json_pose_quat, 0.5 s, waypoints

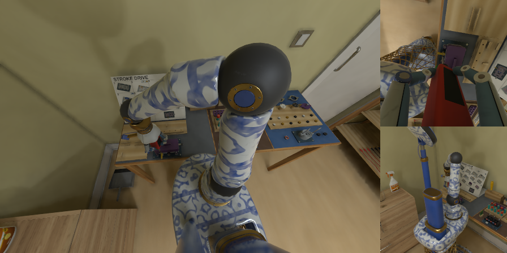R 296 226 172, 3 -4 -100, 86 -50 5, 38, tips 0 -24 144, 24 15 146, -27 7 145. Base. Head -14 57. Camera 6 132 721, 52 -13 -84, -25 -97 0
{"arm": {"position": [0.296, 0.226, 0.172], "rotation": [0.027, 0.867, 0.497, 0.004], "gripper": 0.038, "thumb": [0.000, -0.024, 0.144], "index": [0.024, 0.015, 0.146], "middle": [-0.027, 0.007, 0.145]}, "base": [0.000, 0.000, 0.000], "head": [-0.251, 1.001]}

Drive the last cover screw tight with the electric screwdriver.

{"arm": {"position": [0.287, 0.148, 0.169], "rotation": [0.029, 0.899, 0.436, 0.009], "gripper": 0.023, "thumb": [0.000, 0.007, 0.125], "index": [-0.018, -0.010, 0.111], "middle": [0.017, -0.010, 0.113]}, "head": [-0.253, 1.000]}
